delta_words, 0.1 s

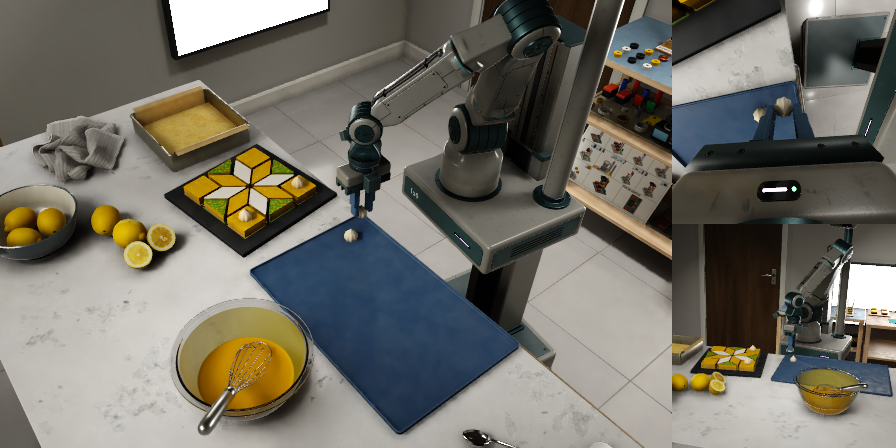R 64 948 1106, 0 100 0, 86 1 51, 25. Base. Camera 1004, 0 67 74, 100 -1 0

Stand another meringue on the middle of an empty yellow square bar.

R left 19 up 33 away 15 tipaway 0 close 1 B500500500
